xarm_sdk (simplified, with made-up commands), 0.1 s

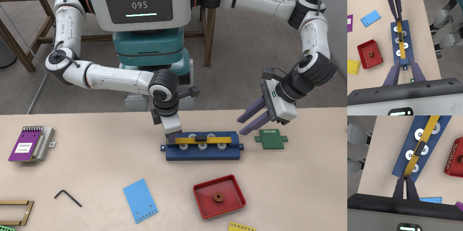R 466 75 70, 0 0 -100, 97 25 0, 9. L 464 306 127, -1 -47 -88, -100 3 0, 34. Base. Camera 851 111 730, -59 -3 -81, 2 100 -5
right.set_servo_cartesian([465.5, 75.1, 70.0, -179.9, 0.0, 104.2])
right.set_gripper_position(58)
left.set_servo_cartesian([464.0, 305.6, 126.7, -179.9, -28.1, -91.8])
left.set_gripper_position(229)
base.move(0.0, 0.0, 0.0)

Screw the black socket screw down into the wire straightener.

right.set_servo_cartesian([465.5, 75.1, 70.0, -179.9, 0.0, 87.7])
right.set_gripper_position(157)
left.set_servo_cartesian([464.4, 305.3, 126.6, -179.9, -28.1, -91.8])
base.move(-0.1, -0.1, 0.0)
